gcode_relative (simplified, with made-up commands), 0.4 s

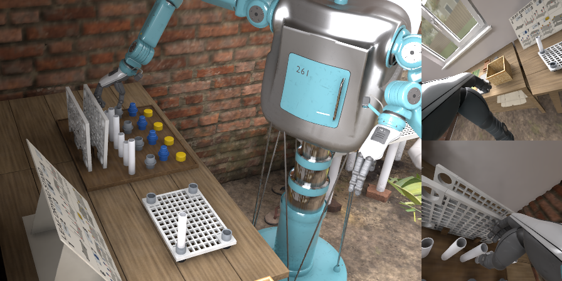R 338 -644 159, 0 0 -100, 58 -81 0, 40, tips 15 19 124, 21 74 126, 4 74 126. L 387 272 310, 0 0 -100, -100 0 0, 96, tips 15 12 123, 21 -106 124, 4 -106 125. Base. Camera 1481 523 1037, -71 -46 -53, -58 81 7

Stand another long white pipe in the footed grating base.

T1 G91 G1 X0.0 Y0.9 Z-22.1 A0.0 B0.0 C0.0 S28.8
T1 M100 (thumb) -0.1 5.0 0.0
T1 M100 (index) 0.0 -6.1 0.0
T1 M100 (middle) 0.0 -5.5 0.4
